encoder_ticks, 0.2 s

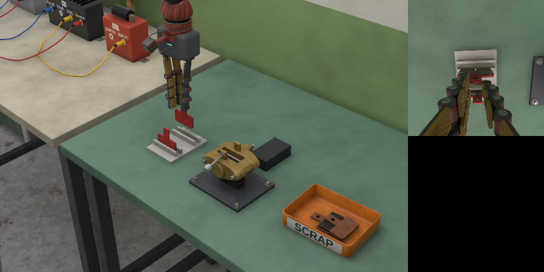R joints -8 29 26 76 -1 52 -12, 674 92 968, -4 -2 -100, 35 -94 1, 17. Torso joints 264. Camera 230 -1146 1752, 31 77 -56, 92 -40 -4
1952,2377,2339,2912,2035,2638,1916,17,264

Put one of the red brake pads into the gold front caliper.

1955,2355,2320,2911,2039,2685,1931,0,264
